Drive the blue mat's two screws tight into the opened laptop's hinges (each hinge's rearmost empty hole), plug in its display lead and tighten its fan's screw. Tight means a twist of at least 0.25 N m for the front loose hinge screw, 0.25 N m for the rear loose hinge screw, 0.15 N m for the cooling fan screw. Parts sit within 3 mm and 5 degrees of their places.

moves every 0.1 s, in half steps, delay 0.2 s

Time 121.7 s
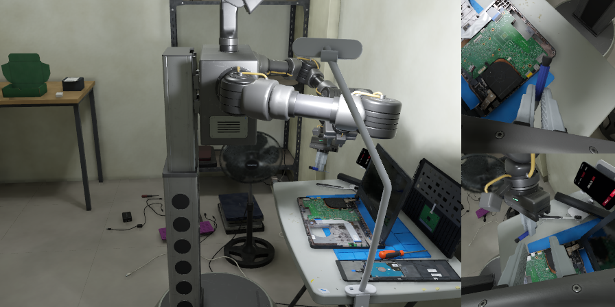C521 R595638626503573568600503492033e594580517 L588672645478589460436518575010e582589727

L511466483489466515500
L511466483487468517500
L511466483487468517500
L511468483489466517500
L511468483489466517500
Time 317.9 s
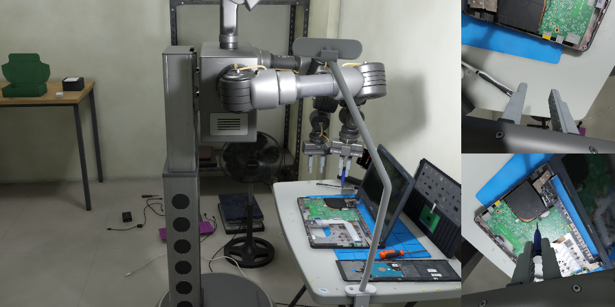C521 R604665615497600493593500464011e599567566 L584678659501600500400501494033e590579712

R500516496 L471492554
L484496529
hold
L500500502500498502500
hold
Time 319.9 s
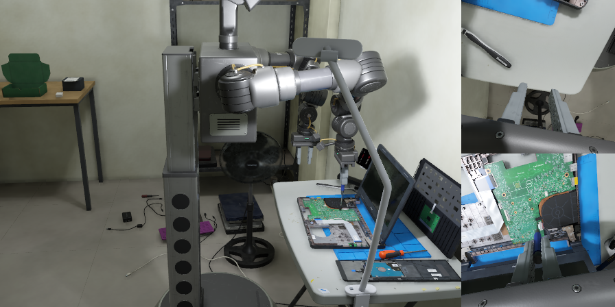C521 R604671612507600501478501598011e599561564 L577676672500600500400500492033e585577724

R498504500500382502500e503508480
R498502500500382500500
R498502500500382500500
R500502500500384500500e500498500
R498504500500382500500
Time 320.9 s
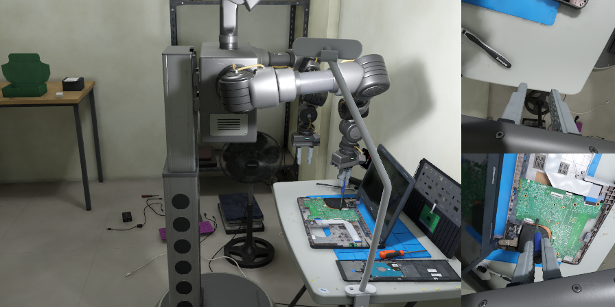C521 R603672611495600505424500435011e599562561 L577676671500600500400500492033e585577724

R500504500500390500500
R500508500500428500500
R500512500500476500500
R498510500500540500500
R498510500500588500500
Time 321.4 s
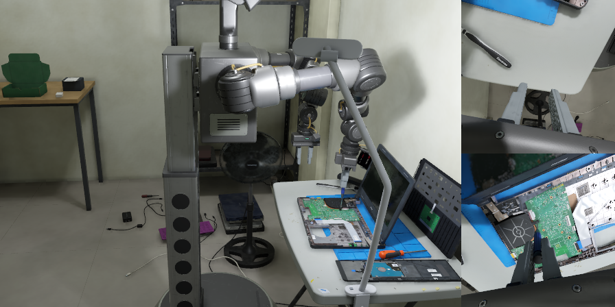C521 R603674612493600501486500401011e598560568 L577676672500600500400500492033e585577724

R500510500500614500500
R500510500502622502500
R500510500502622500500
R500510500500622500500
R500510500500622500500
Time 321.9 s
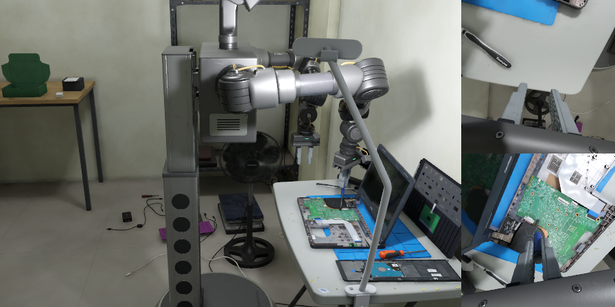C521 R603674612497600506414500449011e600566559 L577676672500600500400500492033e585577724

R502510498502622502500e503532480 Le500500502
R502510498502622500500
R502510500502622500500
R500510500500622500500
R500510498500622500500
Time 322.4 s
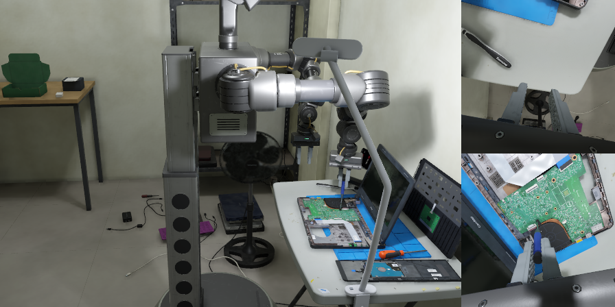C521 R604674612504600506412501548011e600573555 L577676671500600500400500492033e585578724

R500510498500622500500e498520508
R502510498502622500500e499518512
R502510498502620500500e497524514
R500510498500622500500e497516518
R500510498500622500500e497510522
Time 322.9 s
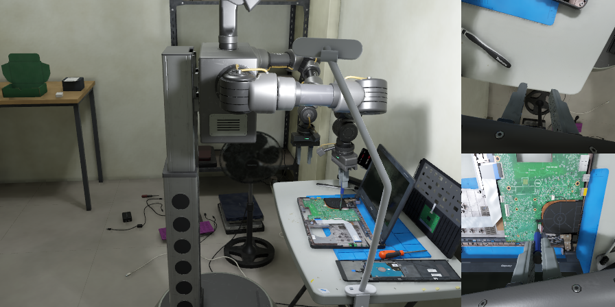C521 R604674612507600500498500600011e600578557 L577676672500600500400500492033e585577724

R500510498500622500500e499500522
R500510498502624500500e499498516
R500510498502620500500e499496514
R500510498500620500500e499506512
R500510498500622500500e498502506
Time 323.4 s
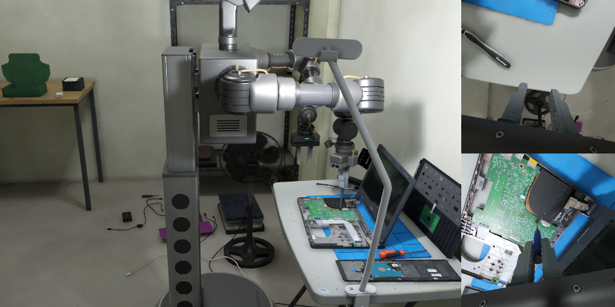C521 R604674611504600494585500553011e600577562 L577676672500600500400500492033e585577724

R500510498500624500500e500504504
R500510498500622500500e500502498 L502500500
R498510498500620498500e502508496
R500510498500622498500e501510488
R500510500500622500500e501524480
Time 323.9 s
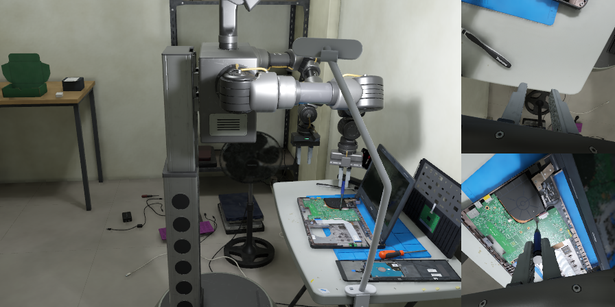C521 R603674611496600493588500453011e600576563 L577676672500600500400500492033e585578724

R500510500500614500500e501532476
R500510498500576500500e501528482
R500510498500532500500e499516490
Re498510494
hold
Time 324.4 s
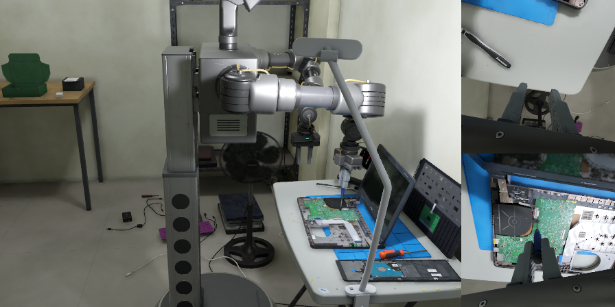C521 R603674611493600497534500406011e600580559 L577676671500600500400500492033e585578724

hold
hold
R500502498
R500496498500494500500
R502494498500456500500
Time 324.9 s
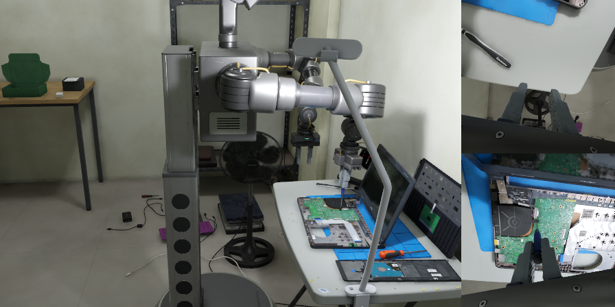C521 R603674612493600497533500406011e600580559 L577676671500600500400500492033e585578724

R502494498500412500500e499468518
R500496500500386500500
R500498500500382500500
R500500500500382500500e499470522
R502500500500382500500
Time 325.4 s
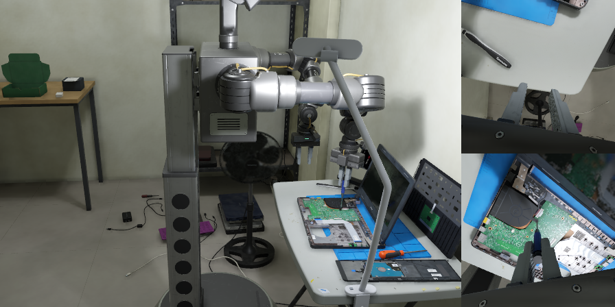C521 R603673611496600493587500450011e600574563 L577676672500600500400500492033e585578724

R502500500500382500500e497466518
R500498500500380500500
R500500502500380500500
R500498502500380500500e496466508
R500500500500382500500
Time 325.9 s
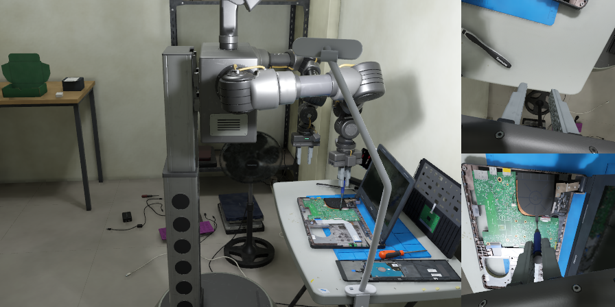C521 R604673611504600493587500550011e599567567 L577676672500600500400500492033e585578724

R500500500500382500500e501484488
R500500502500382500500e506512472
R500500502500382500500
R500500500500380500500e504506474
R500500500500380500500
